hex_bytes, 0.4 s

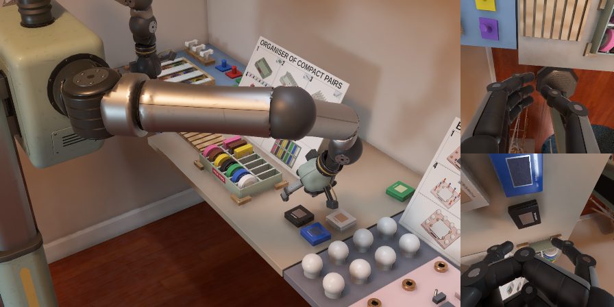R 141 939 1239, -40 83 38, -85 -18 -49, 63, tips 0 -50 143, 23 -44 48, 0 31 147, -23 -45 45. L -260 853 1612, 0 100 0, 54 0 -84, 10, tips 0 15 145, 23 -13 147, 0 -13 147, -23 -13 146. Base. Camera 1020, -2 55 84, 100 3 0

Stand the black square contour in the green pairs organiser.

8568097D48458306227FE8008008008008008008008008008008008007FE8047FE800800800EC2800800800800800800800800800800800800800800800
